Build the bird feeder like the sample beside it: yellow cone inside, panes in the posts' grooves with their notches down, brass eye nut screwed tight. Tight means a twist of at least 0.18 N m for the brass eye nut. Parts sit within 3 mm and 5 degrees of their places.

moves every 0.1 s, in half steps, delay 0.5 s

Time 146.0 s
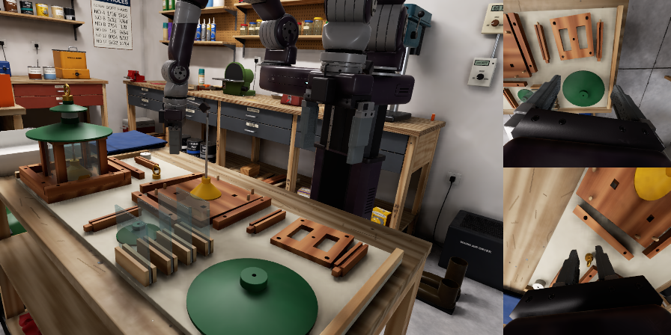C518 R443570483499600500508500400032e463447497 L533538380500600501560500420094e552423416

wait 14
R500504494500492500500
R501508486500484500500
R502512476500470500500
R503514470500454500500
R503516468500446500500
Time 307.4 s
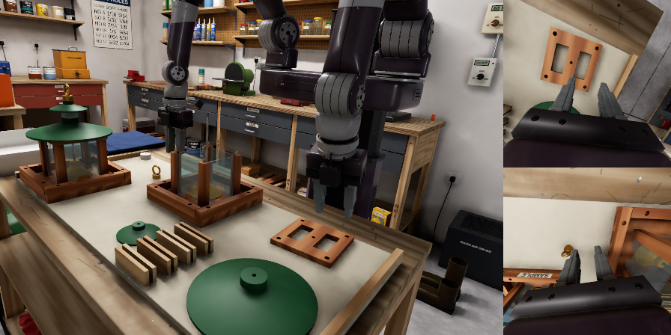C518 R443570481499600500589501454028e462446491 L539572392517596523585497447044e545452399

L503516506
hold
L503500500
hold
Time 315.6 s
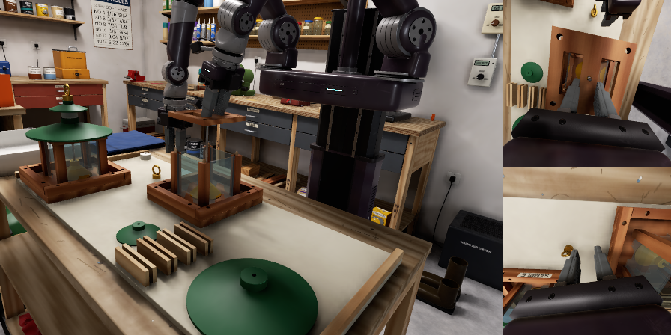C518 R443570481499600500589501454028e462446491 L475537445478596519565500576029e531427444

L503554500
L503562500
L503562500
L503550500
L503536500
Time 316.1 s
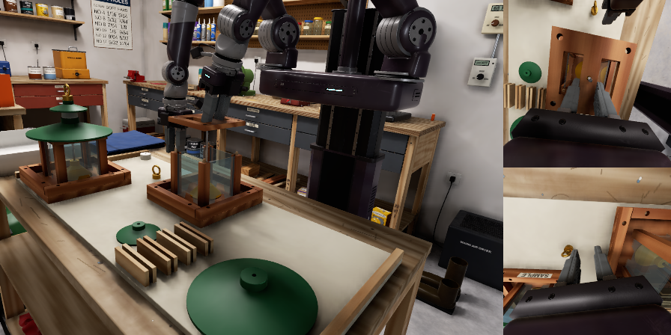C518 R443570481499600500589501454028e462446491 L475541445478596519565500576029e530429443

L503522500
L503512500
hold
hold
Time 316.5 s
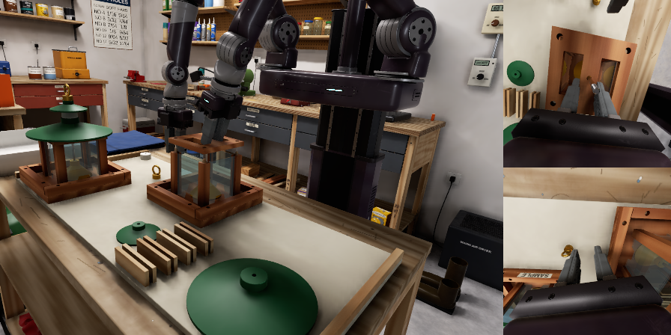C518 R443570481499600500589501454028e462446491 L475556445479596519565500576029e523440442

L503498500500500500510
L503498500500500500509
hold
hold
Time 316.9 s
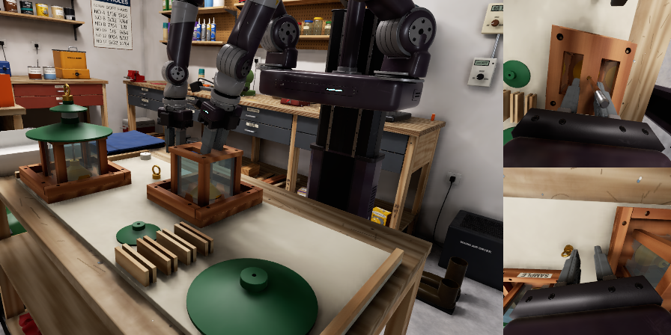C518 R443570481499600500589501454028e462446491 L476559445478596519565500576029e522443441

hold
hold
R494498508 L503484500
R482498519 L504470499
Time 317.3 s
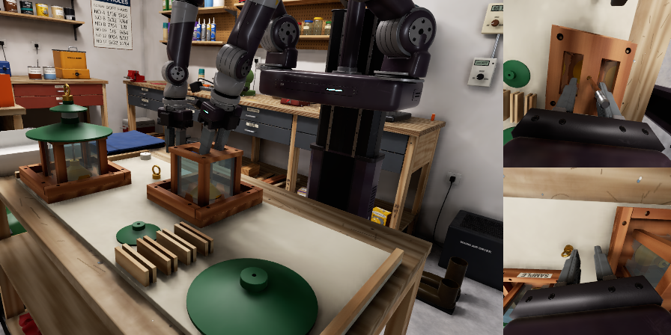C518 R443570481499600500589501454028e462446491 L476559445479596519565500576038e522443441

R472498531 L508464490500498500500
R466498540 L511464476500496500524
R466498537 L521476446499492499500
R473498530 L533494415499488496500
R482496519 L541512394499482496500
R491496511 L545522383499476496500
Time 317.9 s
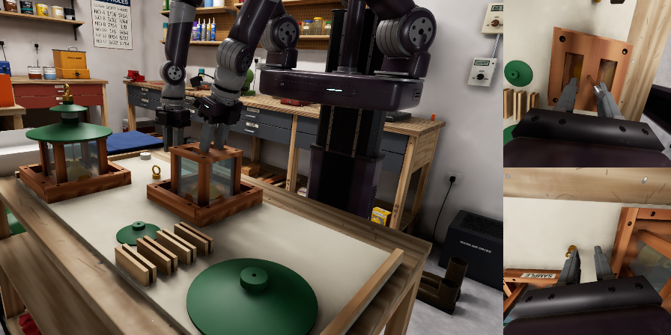C518 R440570484499600500589500454028e461447492 L476555444478596519565500576038e523441442

R497498506 L548528378497470494500
L547530376496468493500
L547530376496466493500
L548530375496466496500
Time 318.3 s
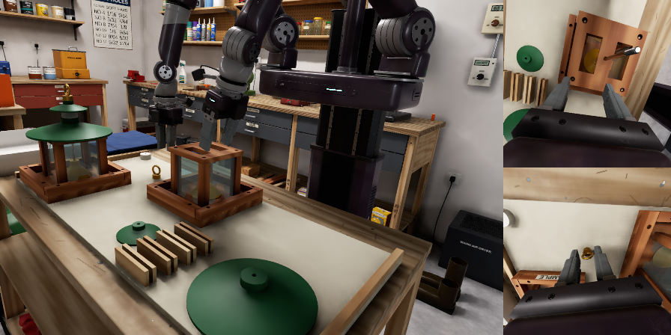C518 R432570492499600499589500454028e457448499 L481552427478596516558499582062e528437431

L548530372494468497500
L547530373494470497500
L545532380496474498500
L540534390496478498500
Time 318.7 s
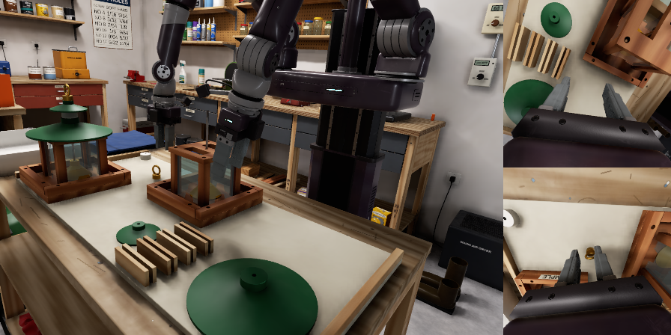C518 R432570493499600500589501454028e456448500 L491559401480597511537497593062e533443416

L534534404496486498500
L526536425497492500500
L514540450
L504540472
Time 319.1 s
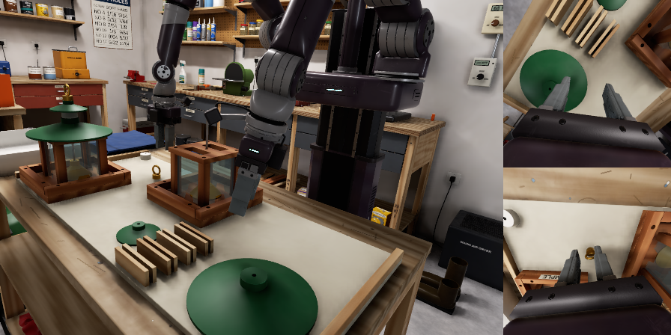C518 R432570492499600500589501454028e456448500 L500566374480598505516499599062e540452402

L499532490
L497520497
L499508501
L501502501
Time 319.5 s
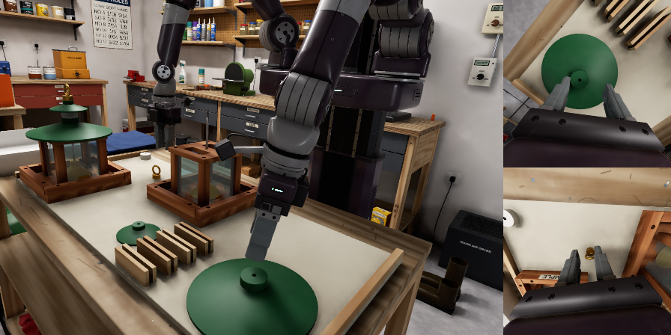C518 R432570492499600500589501454028e456448500 L505574357480598502509499600062e544465393

hold
hold
hold
L500506503
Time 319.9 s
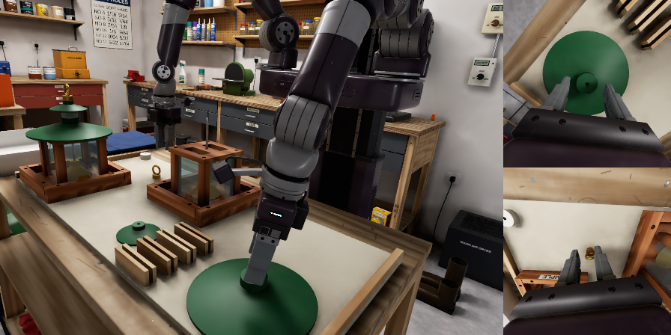C518 R432570492499600500589501454028e456448500 L505579355480598502509500600062e544470393

L497514503
L496520501
L497524500
L499520501
L499510501500500500500
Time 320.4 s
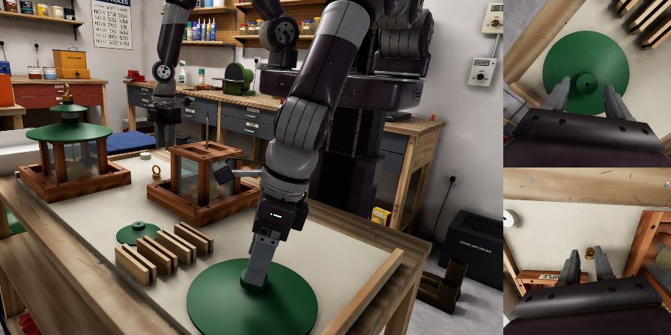C518 R432570492499600500589501454028e456448500 L505580355480598502509500600062e544471393

L501502501
hold
L501498501500500500460
L501498501500500500460
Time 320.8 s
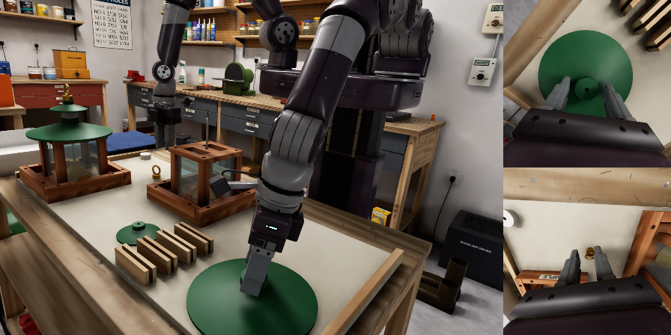C518 R432570492499600500589501454028e456448500 L504585356480598502509500600062e543476393

L503498500500500500460
L503500500500500500490
L503500500500500500490
L503500500500500500490
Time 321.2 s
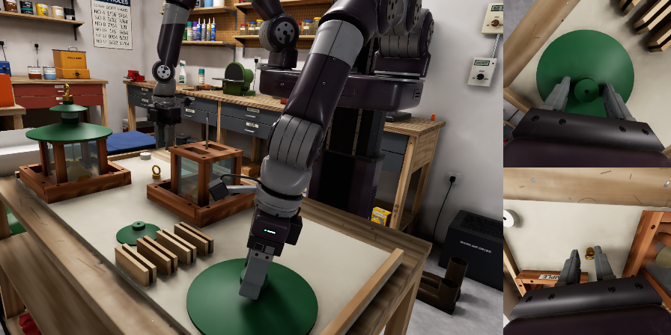C518 R432570492499600500589501454028e456448500 L503585356481598502509500600055e543477393

hold
hold
hold
hold
L501486501
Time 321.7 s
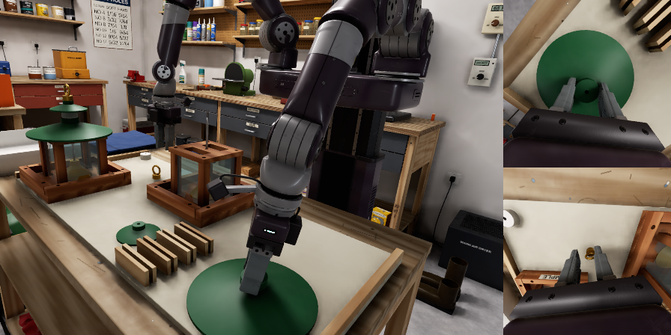C518 R432570493499600500589501454028e456448500 L503585356481598502509500600043e543477393

L501472501
L498448507500502500500
L496426520500504500500
L490406536500506500500
L482396554500508500500
L477396570500510500500
L474400581501512499500
